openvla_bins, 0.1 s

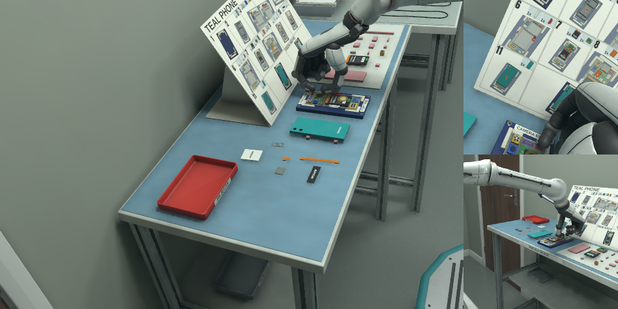R 230 -164 1254, 6 86 51, -85 -22 48, 2, tips 25 49 155, 26 84 156, 9 61 105, -14 57 94, -30 56 84. Base. Camera 710, -15 -77 -63

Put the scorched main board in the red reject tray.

128 129 128 128 128 128 5 128 128 128 128 128 128 128 128 128 128 128 128 128 128 128 128 128 128
